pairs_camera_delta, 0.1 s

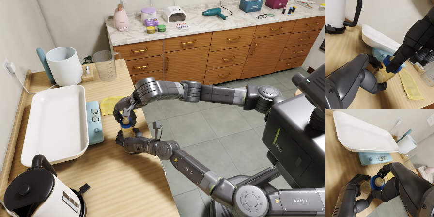R -146 53 838, 0 72 70, -87 -35 35, 46, tips 15 19 124, 24 80 125, 6 79 126, -10 43 56, -22 42 51. L -151 102 885, -38 -34 86, 91 -29 29, 44, tips 15 -16 124, 24 -74 125, 7 -76 125, -10 -43 56, -22 -42 51. Camera 1618, 0 -71 -70

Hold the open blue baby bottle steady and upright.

R: position x=+1 y=+0 z=+1 rotation rx=+0.0 ry=+0.1 rz=-0.3 grip=+2 thumb thumb_x=+0 thumb_y=-1 thumb_z=+0 index index_x=+0 index_y=+1 index_z=+0 middle middle_x=+0 middle_y=+2 middle_z=+0 ring ring_x=+0 ring_y=-1 ring_z=+0 little little_x=+0 little_y=+0 little_z=+0 | L: position x=+0 y=-1 z=+0 rotation rx=+0.1 ry=-0.1 rz=+0.0 grip=-15 thumb thumb_x=+4 thumb_y=-40 thumb_z=-13 index index_x=-2 index_y=+20 index_z=-5 middle middle_x=-1 middle_y=+22 middle_z=-7 ring ring_x=+0 ring_y=+0 ring_z=+0 little little_x=+1 little_y=+1 little_z=+0
